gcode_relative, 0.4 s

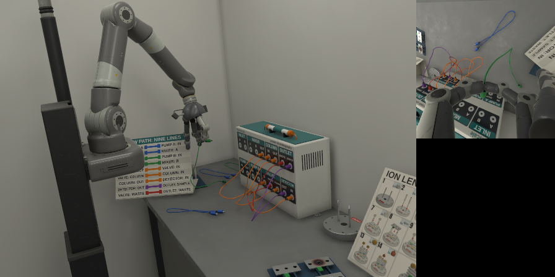R 459 91 270, 7 -35 -93, -7 93 -35, 0, tips 0 -15 157, 30 110 168, 0 7 160, -30 111 167. Base. Camera -117 -1414 689, 36 90 -25, 91 -39 -11

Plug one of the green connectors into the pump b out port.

G91 G1 X61.2 Y-31.6 Z-86.6
M100 (ring) 0.0 1.5 -0.6
